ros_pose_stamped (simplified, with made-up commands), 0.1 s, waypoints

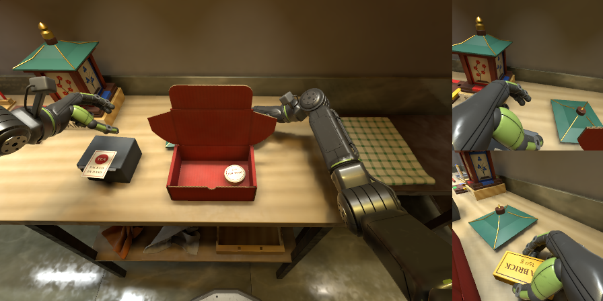R 595 -65 24, -32 54 -78, 85 53 2, 50, tips 16 12 125, 23 77 125, 6 77 125, -10 40 62, -21 40 55. L 517 292 164, 36 -57 -74, -90 -43 -11, 64, tips 15 -8 124, 23 -86 126, 6 -86 125, -10 -40 66, -22 -39 60. Base. Head 0 50. Camera 98 3 539, 64 0 -77, 0 -100 0
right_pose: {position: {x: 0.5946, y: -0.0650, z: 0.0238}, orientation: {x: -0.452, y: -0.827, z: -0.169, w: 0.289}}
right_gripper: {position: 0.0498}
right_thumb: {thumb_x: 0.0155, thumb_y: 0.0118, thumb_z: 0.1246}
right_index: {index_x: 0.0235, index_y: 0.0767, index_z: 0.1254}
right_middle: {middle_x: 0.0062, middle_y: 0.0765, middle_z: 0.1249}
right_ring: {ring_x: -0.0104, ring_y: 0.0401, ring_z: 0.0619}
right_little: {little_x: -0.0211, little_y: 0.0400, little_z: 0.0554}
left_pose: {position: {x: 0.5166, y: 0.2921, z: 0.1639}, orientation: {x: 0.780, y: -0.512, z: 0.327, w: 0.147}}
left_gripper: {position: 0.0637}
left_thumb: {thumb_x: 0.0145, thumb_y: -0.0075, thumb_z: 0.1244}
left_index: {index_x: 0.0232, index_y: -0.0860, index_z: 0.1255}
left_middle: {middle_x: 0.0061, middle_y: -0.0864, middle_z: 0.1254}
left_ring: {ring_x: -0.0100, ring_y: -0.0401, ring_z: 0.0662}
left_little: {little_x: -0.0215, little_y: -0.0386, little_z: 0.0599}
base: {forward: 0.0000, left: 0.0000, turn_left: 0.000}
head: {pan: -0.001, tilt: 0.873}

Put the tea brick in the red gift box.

right_pose: {position: {x: 0.5881, y: -0.0797, z: 0.0594}, orientation: {x: -0.456, y: -0.819, z: -0.167, w: 0.304}}
right_gripper: {position: 0.0357}
right_thumb: {thumb_x: 0.0156, thumb_y: 0.0265, thumb_z: 0.1225}
right_index: {index_x: 0.0236, index_y: 0.0705, index_z: 0.1244}
right_middle: {middle_x: 0.0062, middle_y: 0.0721, middle_z: 0.1235}
right_ring: {ring_x: -0.0103, ring_y: 0.0409, ring_z: 0.0574}
right_little: {little_x: -0.0216, little_y: 0.0411, little_z: 0.0521}
left_pose: {position: {x: 0.5180, y: 0.2915, z: 0.1634}, orientation: {x: 0.780, y: -0.513, z: 0.327, w: 0.148}}
left_gripper: {position: 0.0634}
left_thumb: {thumb_x: 0.0146, thumb_y: -0.0082, thumb_z: 0.1244}
left_index: {index_x: 0.0232, index_y: -0.0861, index_z: 0.1256}
left_middle: {middle_x: 0.0070, middle_y: -0.0872, middle_z: 0.1254}
left_ring: {ring_x: -0.0101, ring_y: -0.0411, ring_z: 0.0660}
left_little: {little_x: -0.0212, little_y: -0.0386, little_z: 0.0600}
base: {forward: 0.0001, left: 0.0001, turn_left: 0.000}
head: {pan: -0.010, tilt: 0.868}
